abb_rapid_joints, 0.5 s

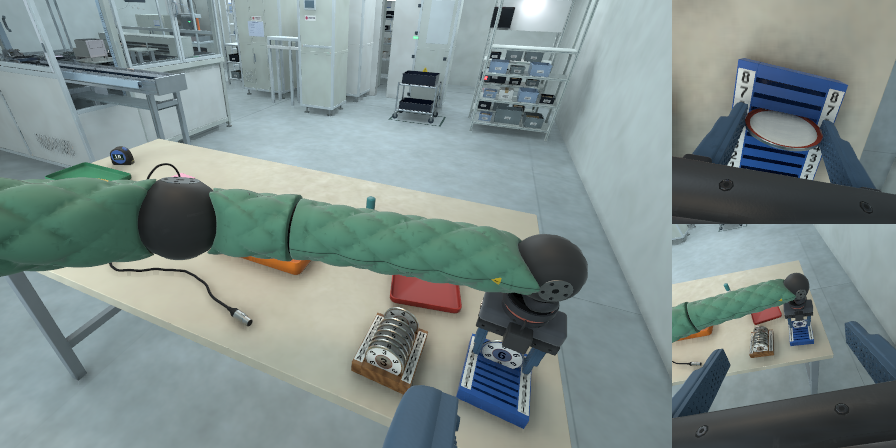R joints 44 47 -7 141 -117 87 23, 626 -251 1268, 78 45 -42, 53 -84 7, 110. L joints 76 4 -78 50 -114 87 -106, 1005 -77 848, 9 4 -99, 48 -88 0, 67. Torso joints 660. Camera 565 -214 1333, 47 70 -54, 84 -55 2
T_ROB_R: MoveAbsJ [44.1,47.5,-7.1,140.9,-116.9,86.7,23.4], vmax, fine, tool0;
T_ROB_R: g_MoveTo 110.0;
T_ROB_L: MoveAbsJ [75.8,4.1,-78.0,50.3,-113.5,86.7,-106.4], vmax, fine, tool0;
T_ROB_L: g_MoveTo 67.3;
Set_torso [660.2];

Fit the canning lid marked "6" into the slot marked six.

T_ROB_L: MoveAbsJ [75.5,3.9,-78.4,50.0,-113.8,86.4,-106.4], vmax, fine, tool0;
T_ROB_L: g_MoveTo 62.0;
